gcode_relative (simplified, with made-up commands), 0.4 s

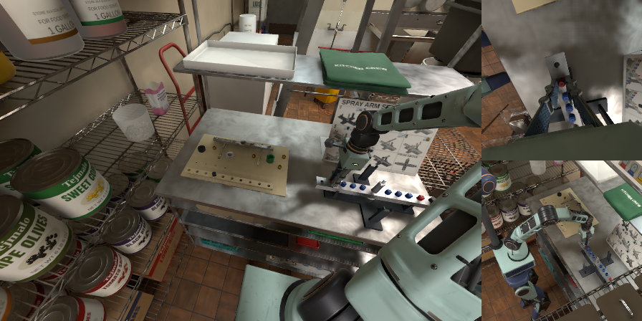R 487 -113 95, 1 0 -100, 100 1 1, 18. Base. Camera -7 154 678, 65 16 -75, 24 -97 0

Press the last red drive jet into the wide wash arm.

G91 G1 X0.1 Y-0.1 Z15.2 A0.0 B0.0 C0.0 S0.0
